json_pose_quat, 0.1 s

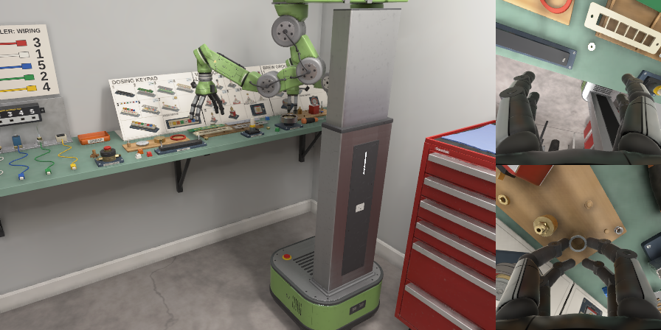R 534 -173 889, 0 0 -100, -79 61 0, 22, tips 18 -19 146, 18 19 146, -18 13 144, -18 -13 144. L 356 428 987, -1 0 -100, 29 -96 0, 126, tips 18 74 147, 18 -74 147, -18 -74 147, -18 74 147. Base. Camera -1139 1103 1407, 80 -47 -38, -51 -86 -1
{"right": {"position": [0.534, -0.173, 0.889], "rotation": [0.000, 0.441, -0.898, -0.001], "gripper": 0.022, "thumb": [0.018, -0.019, 0.146], "index": [0.018, 0.019, 0.146], "middle": [-0.018, 0.013, 0.144], "ring": [-0.018, -0.013, 0.144]}, "left": {"position": [0.356, 0.428, 0.987], "rotation": [0.001, -0.989, -0.148, 0.003], "gripper": 0.126, "thumb": [0.018, 0.074, 0.147], "index": [0.018, -0.074, 0.147], "middle": [-0.018, -0.074, 0.147], "ring": [-0.018, 0.074, 0.147]}, "base": [0.000, 0.000, 0.000]}

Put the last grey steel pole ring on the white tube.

{"right": {"position": [0.535, -0.171, 0.928], "rotation": [0.001, 0.441, -0.898, -0.001], "gripper": 0.007, "thumb": [0.018, -0.014, 0.144], "index": [0.018, 0.010, 0.143], "middle": [-0.018, 0.012, 0.144], "ring": [-0.018, -0.012, 0.144]}, "left": {"position": [0.356, 0.428, 0.988]}}
